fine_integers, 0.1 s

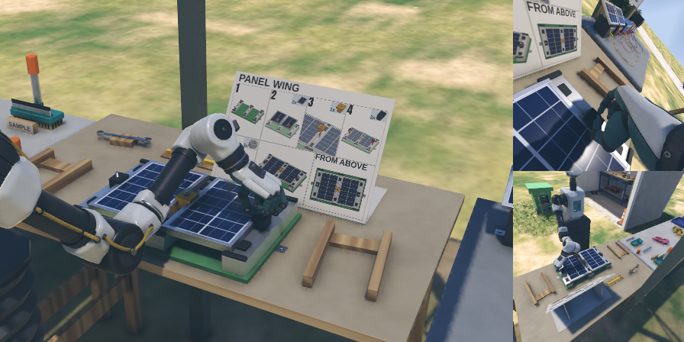R 551 -394 73, 0 0 -100, 26 -96 0, 4, tips 17 33 106, 18 60 108, 7 45 63, -10 42 56, -22 41 51. Base. Camera -527 -885 811, 80 38 -47, 44 -90 2
55090,-39394,7327,31108,4171,-41,409,1733,3325,10612,1820,5994,10799,667,4474,6262,-967,4162,5623,-2189,4129,5120,0,0,0

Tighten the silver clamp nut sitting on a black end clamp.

55145,-39429,7423,30567,7277,-138,872,1825,2981,10564,1816,6295,10713,667,4475,6300,-982,4104,5662,-2150,4106,5132,2,8,0
